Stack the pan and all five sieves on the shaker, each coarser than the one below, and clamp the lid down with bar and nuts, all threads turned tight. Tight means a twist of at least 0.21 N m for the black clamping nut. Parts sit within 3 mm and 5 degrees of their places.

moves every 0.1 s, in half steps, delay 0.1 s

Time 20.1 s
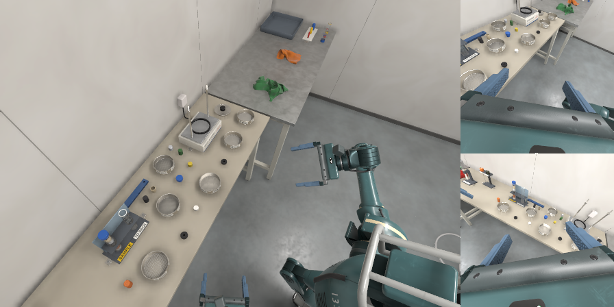C555 R561671361412546510490460591110e643700394 L504714283500552586600506496110e514745190

hold
R500496500 L500496500
R500486500e500486500 L500486500e500486500
R500474500e502472499 L500474500e502472499
R500462500e500460500 L500462500e502460499
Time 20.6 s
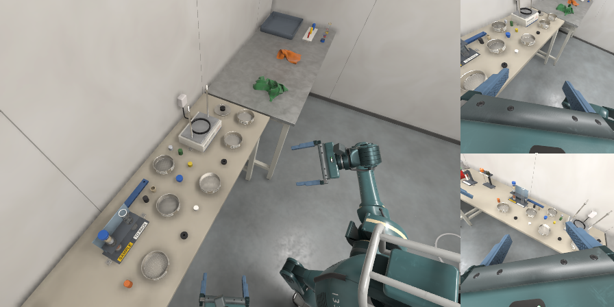C555 R561669361412546510490460591110e643699394 L504711283500552586600506496110e513744191

R500452500e496454500 L500452500e497454502
R500448500e493452500 L500448500e495452503
R500450500e496454500 L500450500e497454502
R500454500e500454500 L500454500e500454500
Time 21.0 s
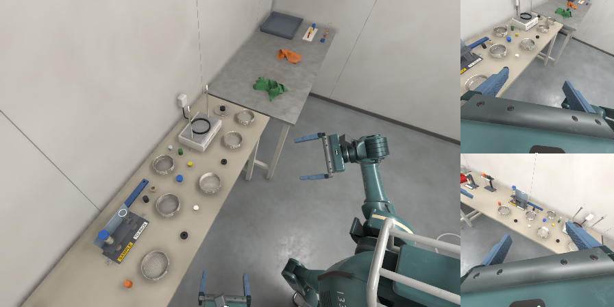C555 R561658361412546510489460591110e642689394 L504701283500552586600506496110e513734191

R500456500e500456500 L500456500e500456500
R500458500e500456500 L500456500e500456500
R500460500e503458501 L500460500e502458499
R500458500e503456501 L500458500e502458499
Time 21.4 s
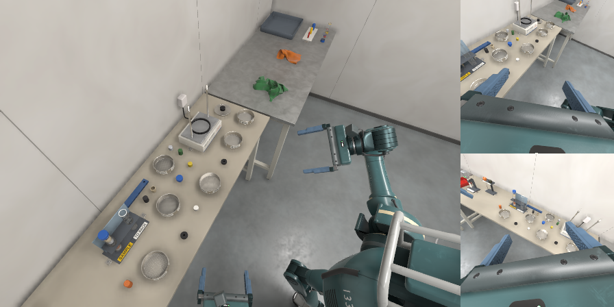C555 R561649361412546510489460591110e642680394 L504691283500552586600506496110e513724191

R500454500e500454500 L500454500e500454500
R500454500e500454500 L500454500e500454500
R500456500e500456500 L500456500e500456500
R500462500e504460500 L500462500e502462499
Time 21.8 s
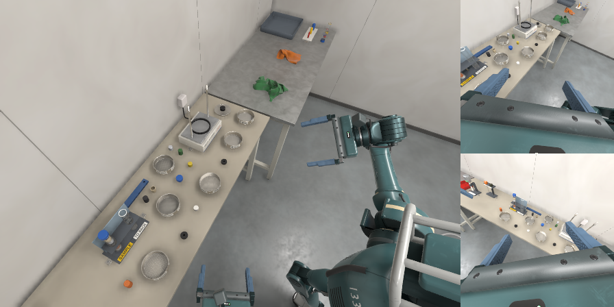C555 R561639361412546510490460591110e642670394 L504682283500552586600506496110e513715191

R500472500e510466501 L500472500e507468496
R500486500 L500488500e507484496
R500496500
L500500500
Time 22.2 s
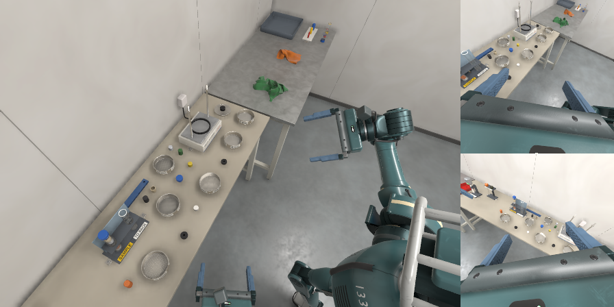C555 R561634361412546510490460591110e644663394 L504677283500552586600507496110e514708190

hold
hold
hold
E497510
E492530
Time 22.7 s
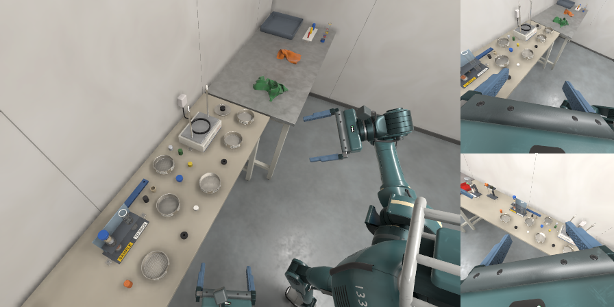C555 R561634361412546510490460591110e643663394 L504677283500552586600506496110e514708190

E488547
E488546
hold
hold
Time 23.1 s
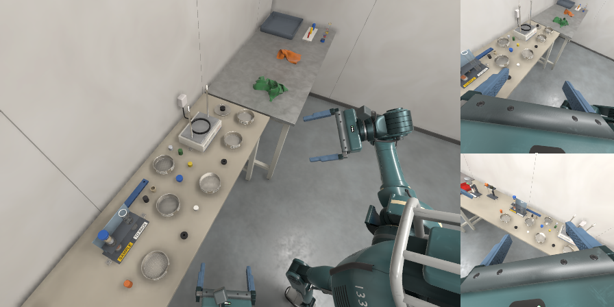C555 R561634361412546510490460591110e643663394 L504677283500552586600506496110e514708190

hold
hold
hold
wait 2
B502499500
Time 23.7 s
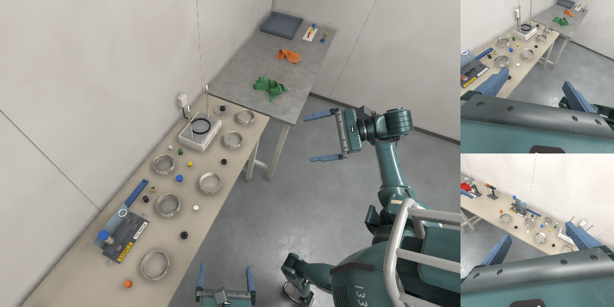C555 R561634361412546510490460591110e643663394 L504677283500552586600506496110e514708190

B508496502
B518490505
B528484507
B538479509
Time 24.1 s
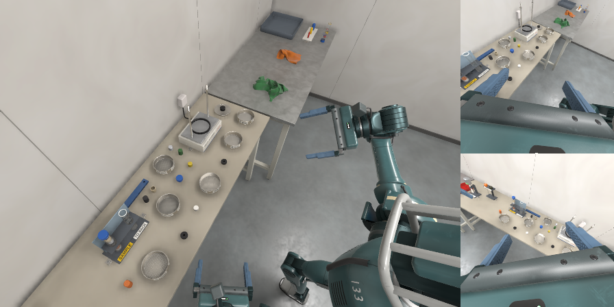C555 R557634365412546510489459591110e641663398 L502677287499551586600507497110e512708193

B546476511
B552473513
B556470514
B558469515
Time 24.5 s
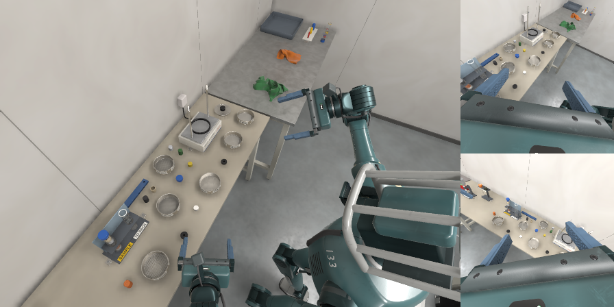C555 R545634380411546507486459590110e626663417 L491677300497551586600507500110e504708208

B560468515
B558469515
B555471514
B550473512
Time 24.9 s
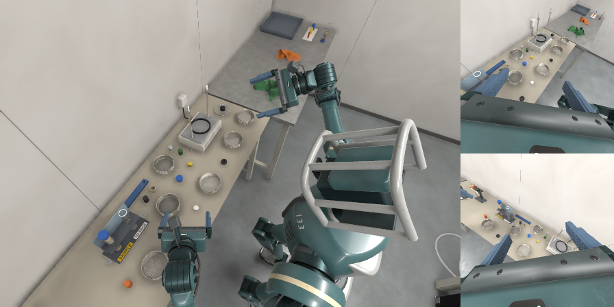C555 R522635404411546503482460590110e604663442 L473677322492552585600506505110e492708228

B545476511
B536481509
B527486507
B517491504
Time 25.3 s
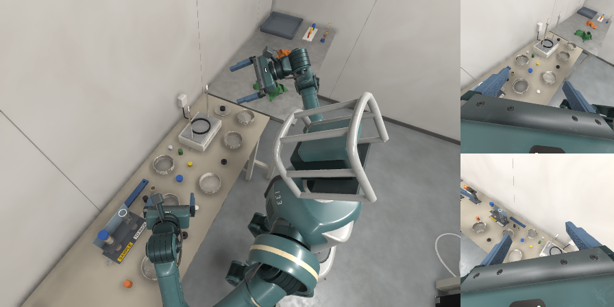C555 R509635418411546500479460589110e587663461 L462677334490552585599506508110e482708243

B508495502
hold
hold
hold
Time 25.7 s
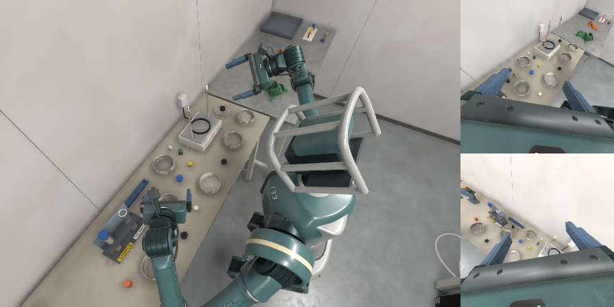C555 R505634422411546499478460589110e583663465 L459677338489552585599506509110e480708247

hold
hold
hold
hold
R489522488498500496460
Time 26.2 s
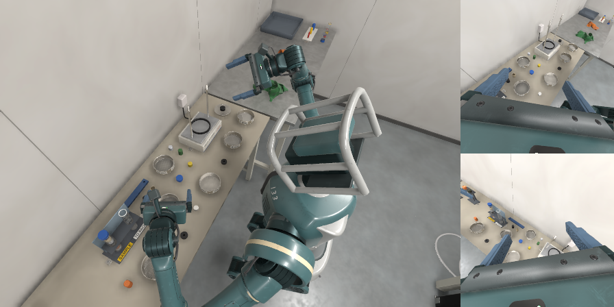C555 R505634421411546499478460589110e583663465 L459677337489552585599506509110e480708246

R475548475495500491460
R462572463493502488460
R458584455492502486460
R455590449492502486460
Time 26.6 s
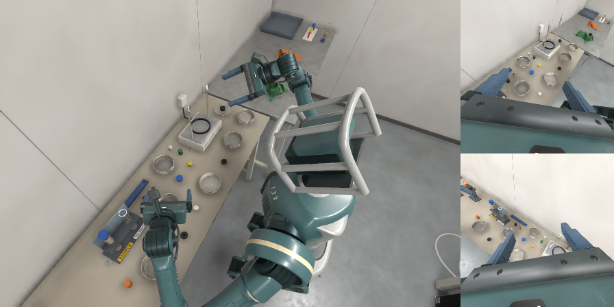C555 R502641418413550499477462590093e579665465 L459677337489552585599506509110e480708246

R455592449491502487460
R455592449491502487460
R457590450492500486500
R459588449492500486500
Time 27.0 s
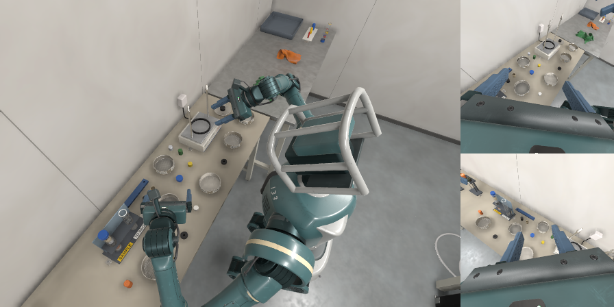C555 R490663406419559497475472593053e567670463 L459677337489552585599506509110e480708246

R458592447492502486500
R457592448493502488500
R458590447493500490500e450536475
R460588447493500490500
